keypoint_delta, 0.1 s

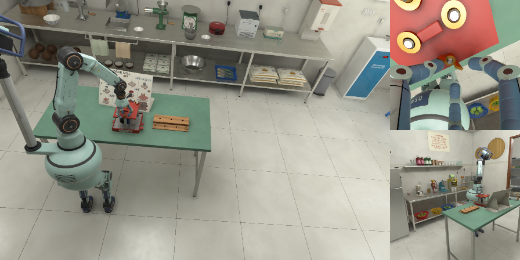R -364 1262 1281, 4 100 -7, 51 -8 -86, 43, tips 0 -27 146, 26 15 147, -27 15 146. Base. Camera 1437, 8 73 68, 99 -11 0

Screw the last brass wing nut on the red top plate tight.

R502500503505500507491500490t500495501i500500500m500500500 B500500500
